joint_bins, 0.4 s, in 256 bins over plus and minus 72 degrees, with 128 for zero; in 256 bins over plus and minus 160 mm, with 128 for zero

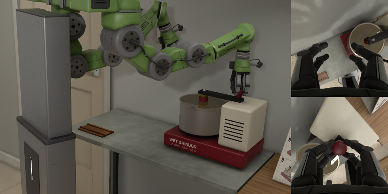R joints 1 54 32 22 128 137 -112, 691 -211 306, 0 0 -100, -52 -85 0, 21, tips 19 -19 146, 18 18 146, -18 14 146, -18 -16 146. L joints -8 5 84 46 125 141 -145, 612 128 400, 42 -5 -91, -13 -99 0, 58, tips 19 37 146, 18 -38 147, -18 -37 147, -18 37 147. Torso joints 750. Base. Camera -639 -1288 784, 58 76 -30, 80 -60 3

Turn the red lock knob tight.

128 131 113 145 120 138 211 11 128 132 125 128 122 121 128 123 123 128 133 123 128 128 128 128 128 128 128 118 128 128 128 128 128 128 128 128 128 128 128 128 128 128 128 128
